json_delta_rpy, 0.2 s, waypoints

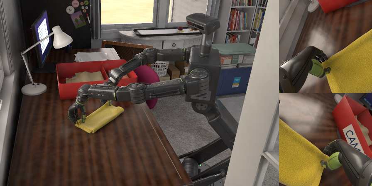R 586 33 36, -20 7 -98, 93 -30 -21, 26, tips 15 26 124, 21 67 125, 3 67 125, -13 67 122, -28 69 109. L 678 260 36, -19 8 -98, -90 38 20, 26, tips 15 -26 125, 21 -67 126, 4 -67 125, -13 -67 122, -27 -69 109. Base. Camera 113 1609 956, 15 -88 -45, -98 -19 5

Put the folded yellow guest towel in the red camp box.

{"right": {"position": {"x": 0.7, "y": -0.3, "z": 0.2}, "grip": 0.40, "thumb": {"thumb_x": 0.0, "thumb_y": -7.2, "thumb_z": 0.1}, "index": {"index_x": 0.0, "index_y": 7.0, "index_z": 0.0}, "middle": {"middle_x": 1.0, "middle_y": 7.0, "middle_z": 0.0}, "ring": {"ring_x": 0.0, "ring_y": 7.9, "ring_z": 0.0}, "little": {"little_x": 0.0, "little_y": 7.8, "little_z": 0.0}}, "left": {"grip": 0.40, "thumb": {"thumb_x": 0.0, "thumb_y": 7.0, "thumb_z": 0.0}, "index": {"index_x": 0.0, "index_y": -7.1, "index_z": -0.1}, "middle": {"middle_x": 0.0, "middle_y": -6.9, "middle_z": 0.0}, "ring": {"ring_x": 0.0, "ring_y": -7.9, "ring_z": 0.0}, "little": {"little_x": -0.1, "little_y": -7.8, "little_z": 0.0}}, "base": {"forward": 0.3, "left": 0.9, "turn_left": 0.0}}
